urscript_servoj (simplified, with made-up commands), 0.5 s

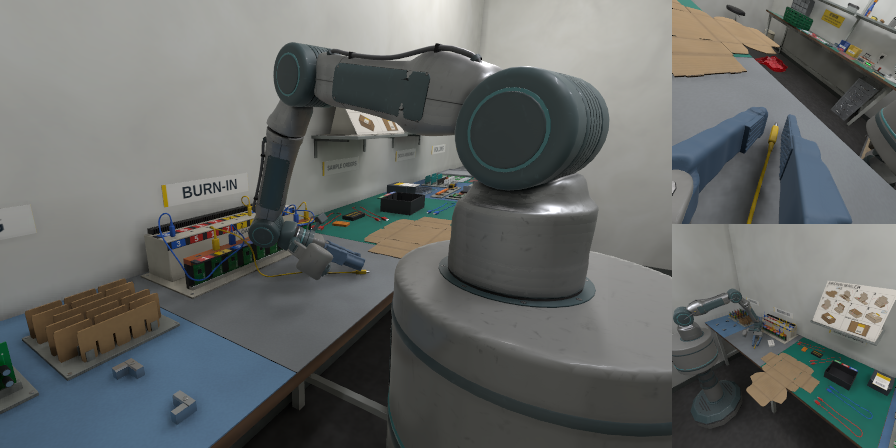R joints 15 72 85 -47 82 -24, 416 -284 833, -73 -55 -39, -63 77 9, 22. Torso joints 244. Base. Camera -19 468 1177, 54 -80 -27, -83 -56 0
servoj([0.2533, 1.2483, 1.4813, -0.8124, 1.4351, -0.4206])
rq_move(193)
set_torso([0.244])
set_base([0.000, 0.000, 0.0000])

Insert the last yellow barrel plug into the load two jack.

servoj([0.2588, 1.2855, 1.4467, -0.8047, 1.4453, -0.4161])
set_base([0.000, 0.000, 0.0001])
